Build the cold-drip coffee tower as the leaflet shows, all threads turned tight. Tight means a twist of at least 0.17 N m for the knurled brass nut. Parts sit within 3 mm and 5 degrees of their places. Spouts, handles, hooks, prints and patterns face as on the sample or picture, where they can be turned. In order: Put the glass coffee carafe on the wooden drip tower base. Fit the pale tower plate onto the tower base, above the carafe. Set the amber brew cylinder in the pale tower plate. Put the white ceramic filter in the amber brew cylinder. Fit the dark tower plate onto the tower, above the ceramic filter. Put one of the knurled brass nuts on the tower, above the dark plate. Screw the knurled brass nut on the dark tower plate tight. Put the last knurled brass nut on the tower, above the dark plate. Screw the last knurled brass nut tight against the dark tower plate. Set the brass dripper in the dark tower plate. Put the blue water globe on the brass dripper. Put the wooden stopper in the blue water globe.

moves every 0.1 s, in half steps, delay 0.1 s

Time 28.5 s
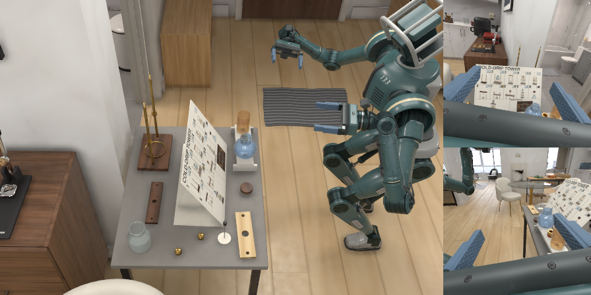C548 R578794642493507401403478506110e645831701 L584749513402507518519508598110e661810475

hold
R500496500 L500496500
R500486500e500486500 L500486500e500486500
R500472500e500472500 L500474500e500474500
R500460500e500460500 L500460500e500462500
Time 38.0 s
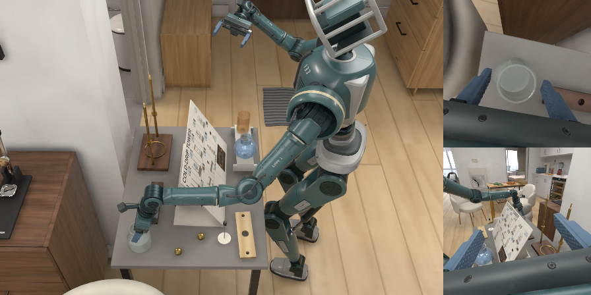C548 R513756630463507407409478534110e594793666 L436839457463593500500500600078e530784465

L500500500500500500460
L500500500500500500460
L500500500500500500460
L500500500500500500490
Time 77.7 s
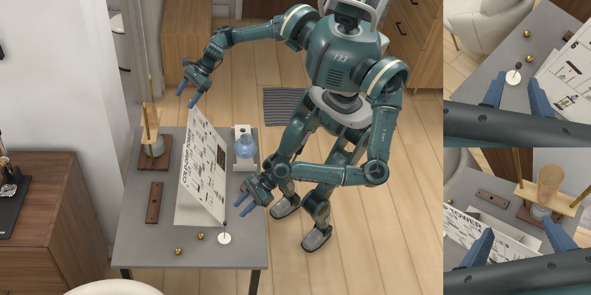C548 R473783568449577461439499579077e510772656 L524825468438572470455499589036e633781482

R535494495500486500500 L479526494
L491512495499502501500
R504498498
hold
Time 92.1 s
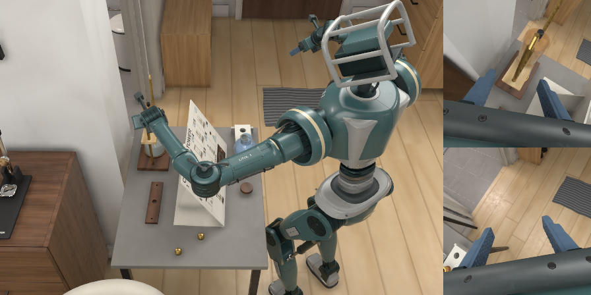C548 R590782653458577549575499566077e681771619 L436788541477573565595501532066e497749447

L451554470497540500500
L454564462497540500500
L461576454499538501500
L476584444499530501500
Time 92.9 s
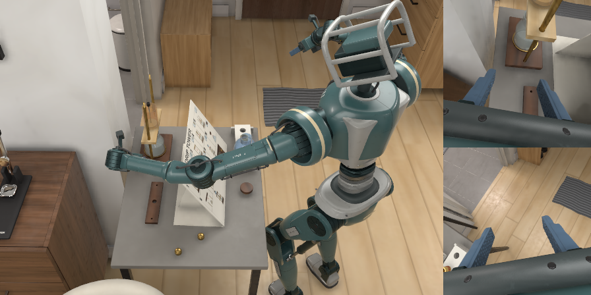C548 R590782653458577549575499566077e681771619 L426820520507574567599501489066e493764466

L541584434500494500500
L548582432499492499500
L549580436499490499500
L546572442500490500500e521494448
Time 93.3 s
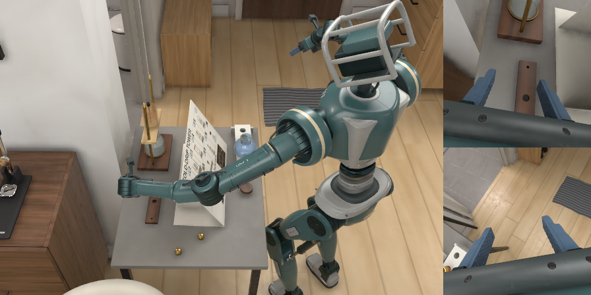C548 R590782653458577549575499566077e680771619 L435837506504575566600501493066e499768453

L540564449501490499500e517496464
L527546462
L518528478499496499500
L508512488
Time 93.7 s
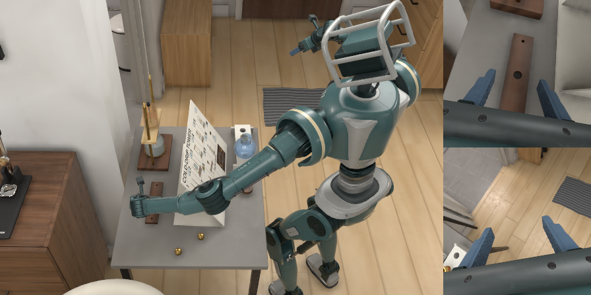C548 R590782653458577549575499566077e680771619 L442849497500575567600501499066e503768445

hold
hold
hold
L500510503
L500522506
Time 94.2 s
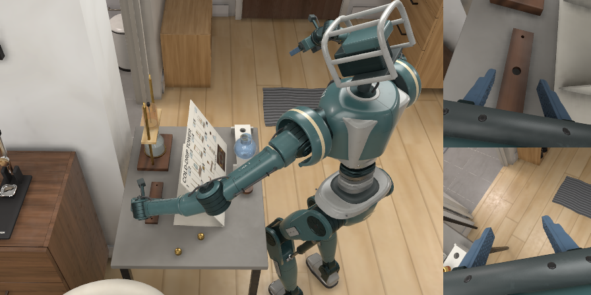C548 R590782653458577549575499566077e680771619 L442849496500575566600501500066e503767444

L502534510
L500540511
L499536510
L499526507
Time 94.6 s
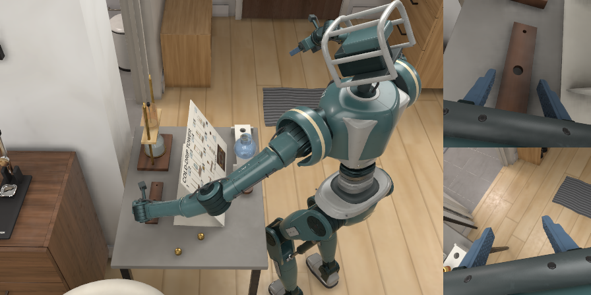C548 R590782653458577549575499566077e680771619 L442857498500575566600500500066e503773448

L500512503
hold
L500500500
L500500500500500500460
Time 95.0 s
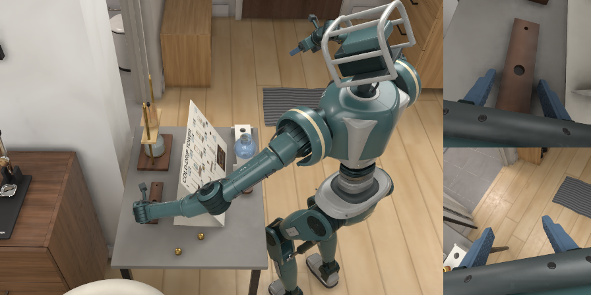C548 R590782653458577549575499566077e680771619 L442859499500575566600501500066e504777451

L500500500500500500460
L500502500500500500460
L500500500500500500460
L500500500500500500490
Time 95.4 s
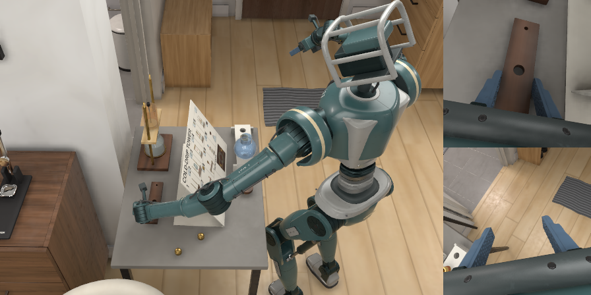C548 R590782653458577549575499566077e680771619 L442859499500575566600501500047e504777451

L500500500500500500490
L500500500500500500490
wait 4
L500490500
L500476500
L500454500
L500436503500504500500
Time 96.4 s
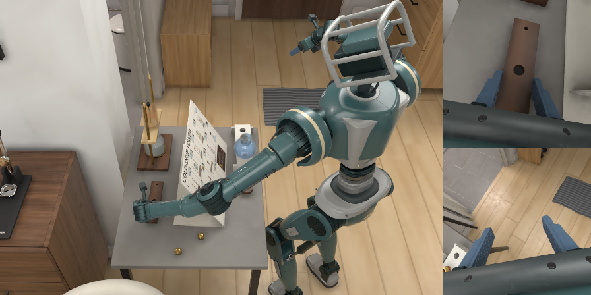C548 R590782653458577549575499566077e680771619 L442857499500575566600501500047e503775449

L500418511500510500500
L502406521501516499500
L504400525501520499500
L504398528500520500500
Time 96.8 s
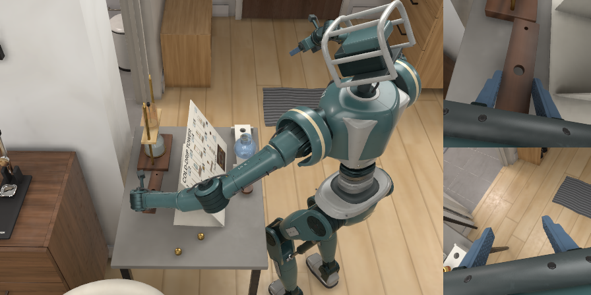C548 R590782653458577549575499566077e680771619 L442841502504575566600501493047e502763444

L505398532500518500500
L507398537501518499500
L510402542501514499500
L513408548500510500500
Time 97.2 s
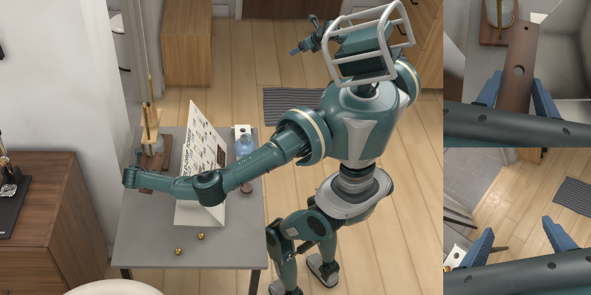C548 R590782653458577549575499566077e680771619 L444819509514575565598500479047e500753443

L517410555
L522414562
L526420566503496500500
L526424571503492500500
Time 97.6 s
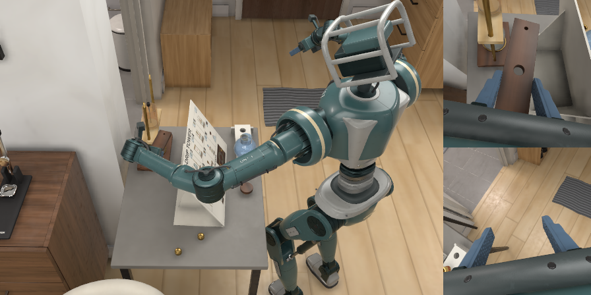C548 R590782653458577549575499566077e680771619 L447800520517575564597500475047e499750443

L525428576500490500500
L522430579500488500500
L514432585501486499500
L504432586501486499500
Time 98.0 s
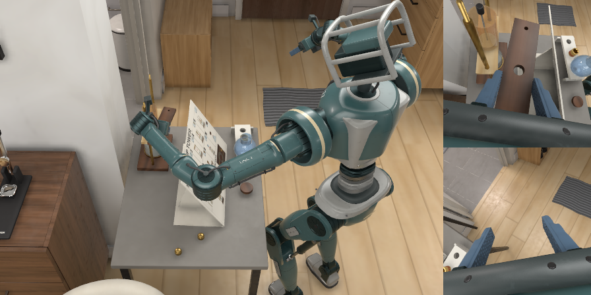C548 R590782653458577549575499566077e680771619 L453785536512575565598500482047e498752447

L493434589500484500500
L483438585501484501500
L478444578501484501500
L476456566501486501500
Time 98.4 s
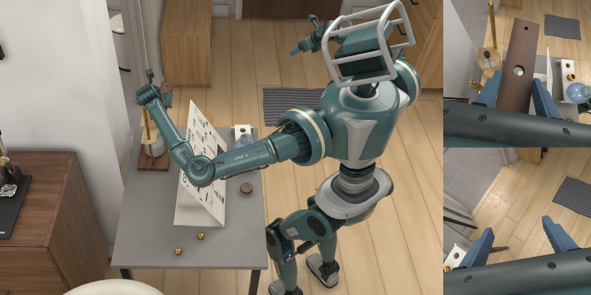C548 R590782653458577549575499566077e680771619 L452772554506574567600499493047e492758463

L480470544500490500500
L487482526500494500500
L493492513
hold
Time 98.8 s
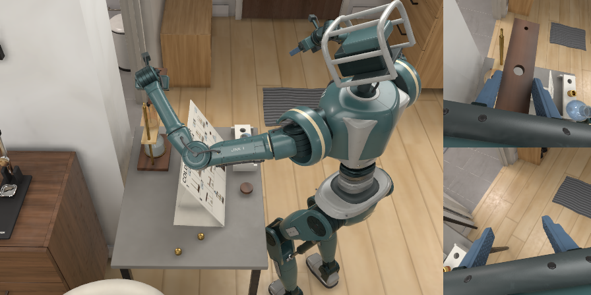C548 R590782653458577549575499566077e680771619 L447765564501574567600499500047e490756476

hold
hold
L490500499
L482504499
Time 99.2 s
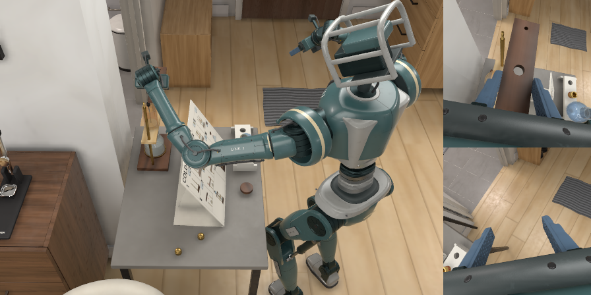C548 R590782653458577549575499566077e680771619 L447765565500574567600499500047e490756476

L470506499
L463508501
L463508501
L466510501
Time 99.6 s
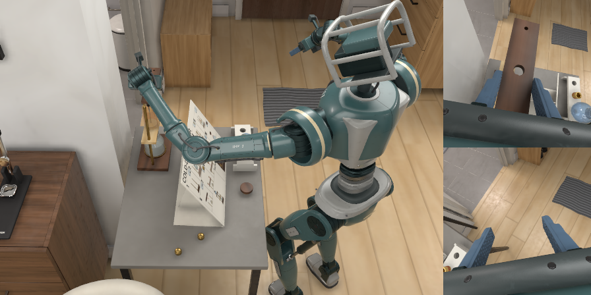C548 R590782653458577549575499566077e680771619 L441766565501574567600499500047e489756480

L479512499
L492516500
L497524500
L500528500
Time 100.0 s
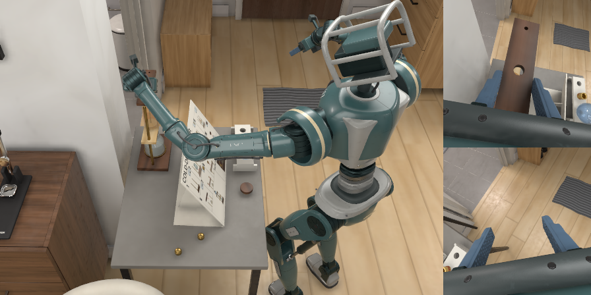C548 R590782653458577549575499566077e680771619 L437769565500574567600499501047e489755483

L500524500
L500518500
hold
hold
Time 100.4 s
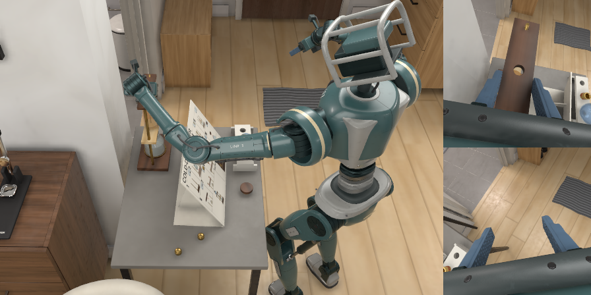C548 R590782653458577549575499566077e680771619 L437774565500574567600499501047e490757482

hold
L500500500501500499519
hold
L500502500500500500500
hold
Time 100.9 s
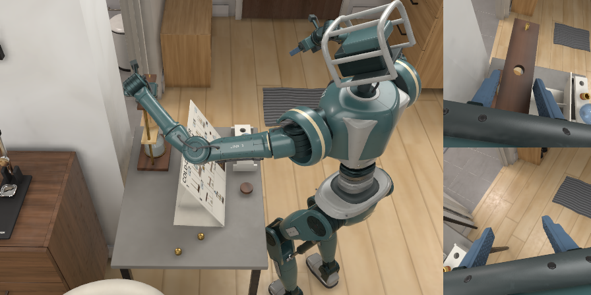C548 R590782653458577549575499566077e680771619 L437774565501574567600498501058e490758482

hold
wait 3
L500490492
L501480482
L500462465
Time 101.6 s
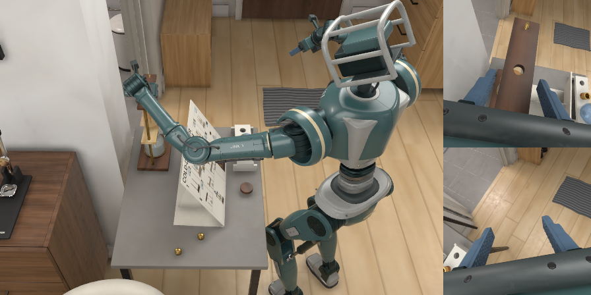C548 R590782653458577549575499566077e680771619 L437774565501574567600499501066e490757481

L501450449497500500472
L507442432489496497500
L513440422479494496500
L520440412470494497500
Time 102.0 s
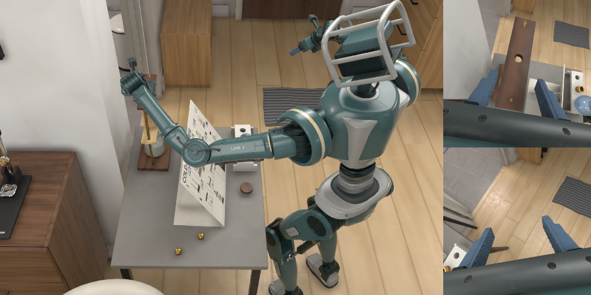C548 R590782653458577549575499566077e680771619 L437764554500576565600498502055e489753475

L524442407464494494500
L526444400462490494500
Re500498500 L523450400464488494500e504454476
L517466406469488495500e508460466
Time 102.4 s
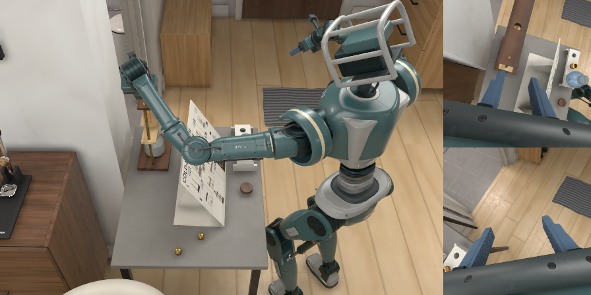C548 R590782653458577549575499566077e680771619 L442752535501589545600495508038e489745471

L512482418474486495500e512466459
L509492421479484496500e514468450
L506504409480478495500e522472436
L504518397480470495500e528484427
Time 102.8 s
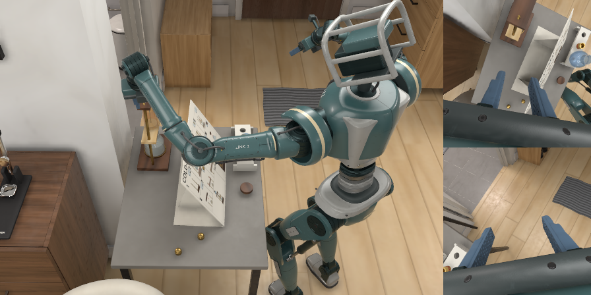C548 R590782653458577549575499566077e681771619 L446746517500596527598495519038e491737462

L501536394482466496500
L500552398486466498500
L503566407487470499500
L509574415490472499500
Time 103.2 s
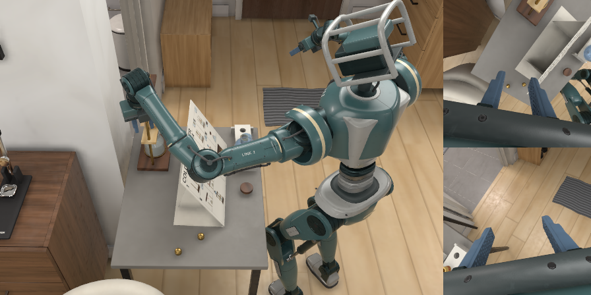C548 R590782653458577549575499566077e681771619 L446753495498599515591496541038e497737447

L512584426491476497500e542528435
L515590437493482499500e545526441
Re500504500 L521598448496486499500e545524446
L527602457497490497500e547518451
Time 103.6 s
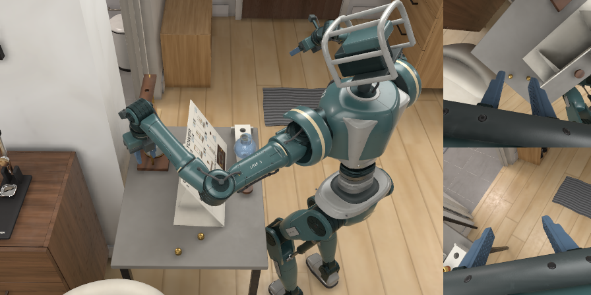C548 R590782653458577549575499566077e681771619 L449770479497600507582499557038e506743433

L527604462499492499500e544512456
L526604464497492500500e540508464
L527602465499492499500e537508469
L527602465499492499500e532508475
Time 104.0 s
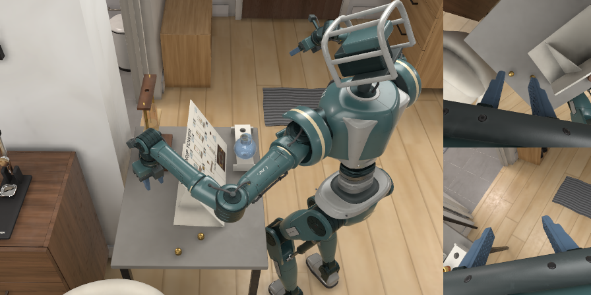C548 R590782653458577549575499566077e680771619 L454792470497600505578499563038e516746423

L527604465499492499500e528504479
L526604464497492500500e525504482
L527602465497492500500e517500488
L527602465499492499500e514502491
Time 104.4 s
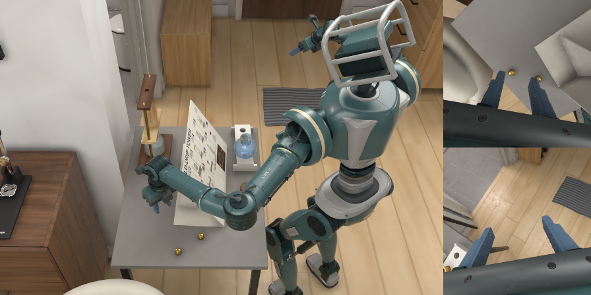C548 R590782653458577549575499566077e680771619 L460814462497600503574500568038e522747419

L527602462499492499500e506506497
L526600464499492499500e499506501
L525592468497494500500e492504506
L522578474497494500500e485498510
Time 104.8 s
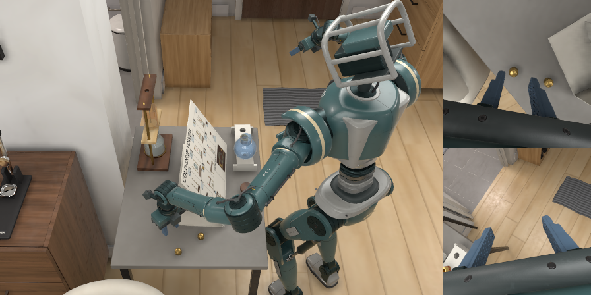C548 R590782653458577549575499566077e680771619 L466836455498600501570501572038e523748418

L516556480e485490510
L510534487500498500500e485490510
L503514494500498500500
L501504499
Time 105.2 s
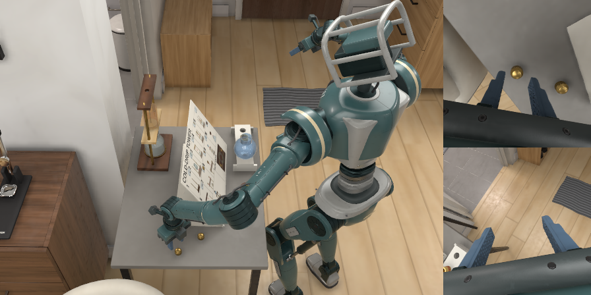C548 R590782653458577549575499566077e680771619 L469848450498600500568502574038e520747420

hold
hold
L503512500
L507526498500498497500e479490516
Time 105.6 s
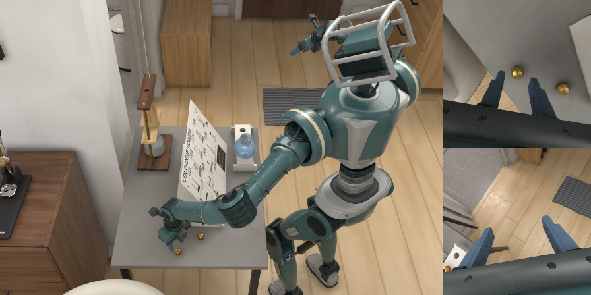C548 R590782653458577549575499566077e680771619 L469849450498600500567502574038e519746420

L507540498e465488528
L504546498e457492537
L501542499e461496535
L501532499e470498529
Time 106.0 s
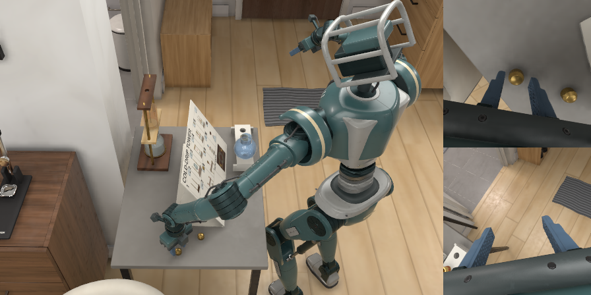C548 R590782653458577549575499566077e680771619 L470858449499600499567501575038e513745426

L501518499
L500506500
hold
L500498500500500500462
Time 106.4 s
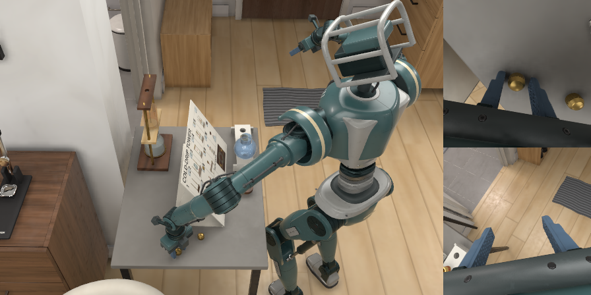C548 R590782653458577549575499566077e680771619 L470861449499600500566501575038e509745430

hold
L500500500
hold
hold
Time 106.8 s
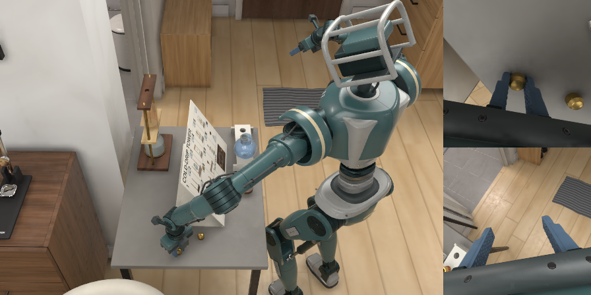C548 R590782653458577549575499566077e680771619 L471861449499600500566501575023e509745430

hold
L500490500
L499476501
Re500500500 L496454504500496500500e521484478
L490436513500494500500
L475426529501488499500
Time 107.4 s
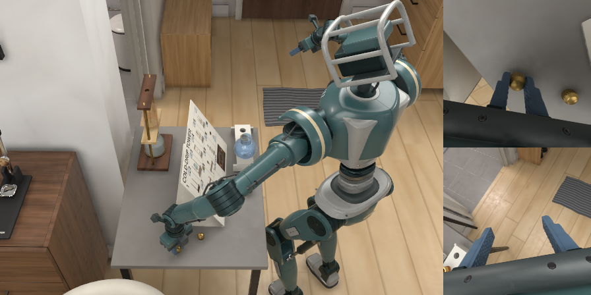C548 R590782653458577549575499566077e680771619 L470856450499600500566501575023e512743427

L459422544501480499500
L452420551499476499500
L452420554499476499500
L452418557500476500500
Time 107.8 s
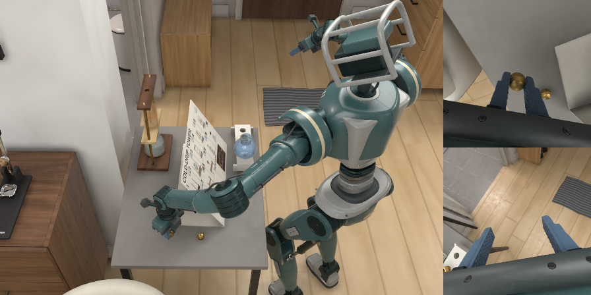C548 R590782653458577549575499566077e680771619 L464841456500600500558500582023e514741425

L452418557500476500500
L454418558500478500500
L455418562500480500500
L461420565499482501500
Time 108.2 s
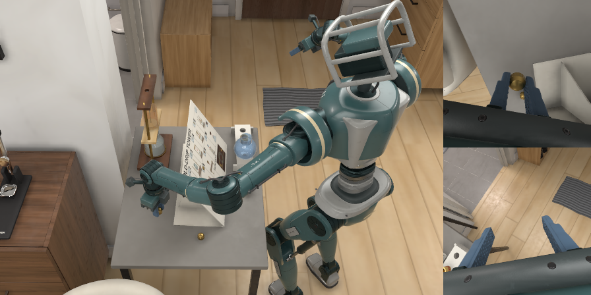C548 R590782653458577549575499566077e680771619 L453822470500600500541500591023e510742429

L464420568499484501500
L468422572500488500500
L472424576500492500500
L477426577
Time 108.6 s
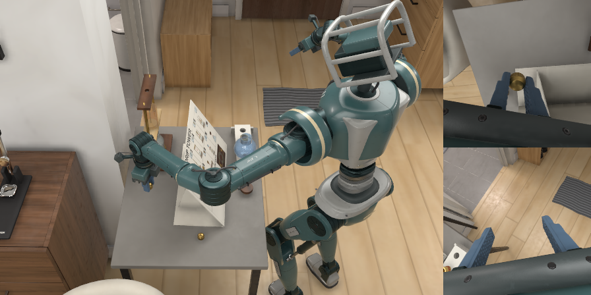C548 R590782653458577549575499566077e680771619 L445805484500600500530500595023e503743437

L480426580500498500500
Re500500500 L484428581e467486567
L487428584e471476572
L488428585500502503500e471478574
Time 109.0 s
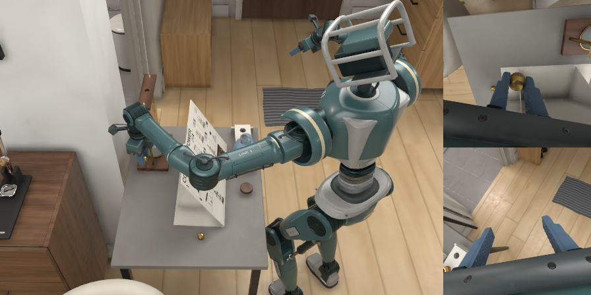C548 R590782653458577549575499566077e680771619 L441790501501600501528499596023e495742450

L490432584e474478583
L490440587e478474590
L490442592500498500500
L494452599500496500500
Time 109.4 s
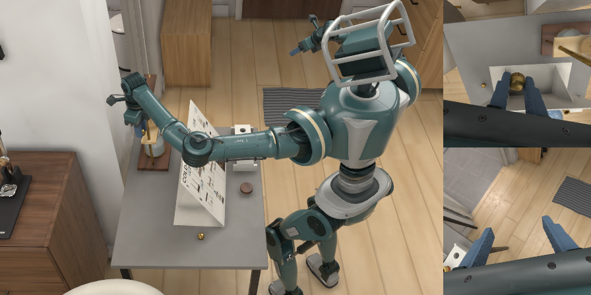C548 R590782653459577549575499566077e680771619 L439776519501600501529499596023e490737468

L496462601500494500500
L496476595501492501500
L498484584501490501500
L499492559501492501500
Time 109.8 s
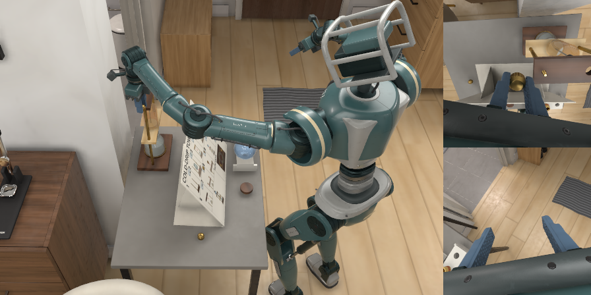C548 R590782653458577549575499566077e680771619 L438768540502600501525499597023e490731490

L498496537500494500500
L499500516
hold
hold
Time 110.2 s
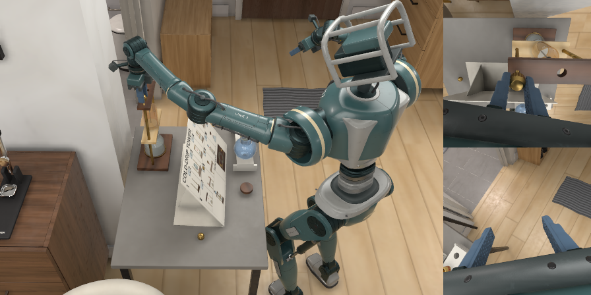C548 R590782653458577549575499566077e680772619 L437767549502600501520498598023e492729502

hold
L500508500
L499516501499500501500
L497520500
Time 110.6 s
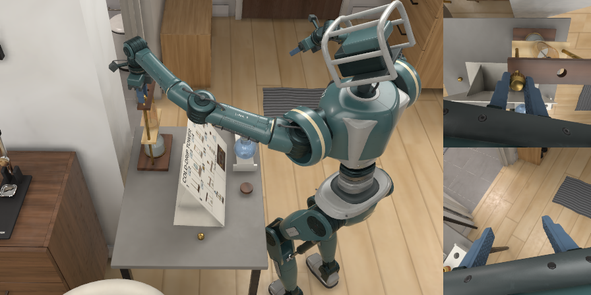C548 R590782653458577549575499566077e680772619 L437768549502600501520498598023e492730501

L499518499
L500516497
L500512500
hold
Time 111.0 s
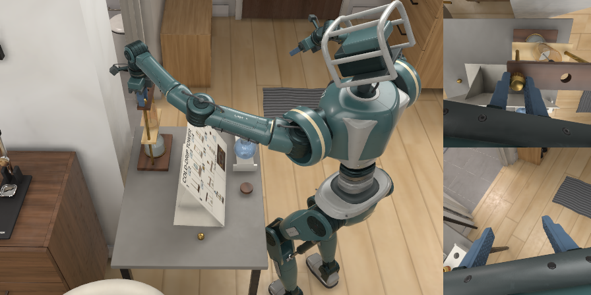C548 R590782653458577549575499566077e680772619 L437772549501600500520499598023e491732500

L500502500
hold
hold
L500502500500542500500
L500502500500584500500
